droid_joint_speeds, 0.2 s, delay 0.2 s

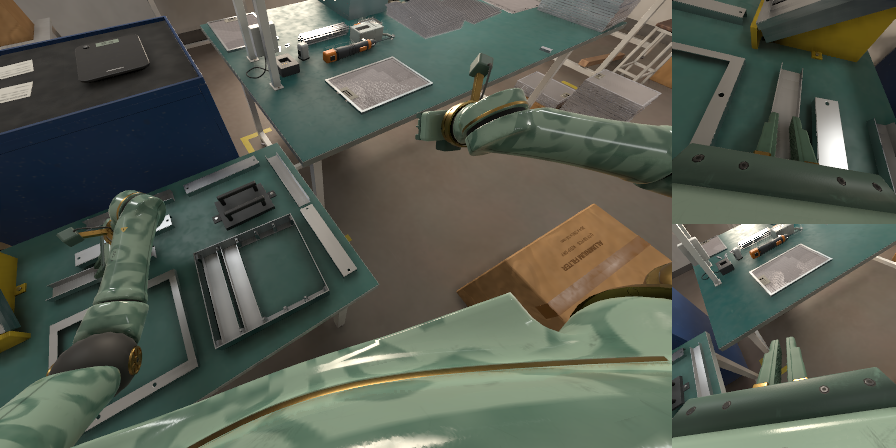R joints 54 73 -56 132 47 -83 -82, 524 -343 229, 80 -14 -58, -17 -99 0, 9. L joints 38 12 -10 64 10 -129 -35, 506 448 21, -15 78 -61, 98 19 0, 17. Torso joints 295. Base. Head -17 59. Camera 148 -20 565, 49 -15 -86, -30 -95 0

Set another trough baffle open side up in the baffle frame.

[0.00, 0.00, 0.00, 0.00, 0.00, 0.00, 0.00, 0.91, -0.22, -0.12, 0.07, 0.80, 0.04, -0.42, -0.29, 0.82, 0.000, 0.000, 0.000, 0.00, 0.00, 0.00]
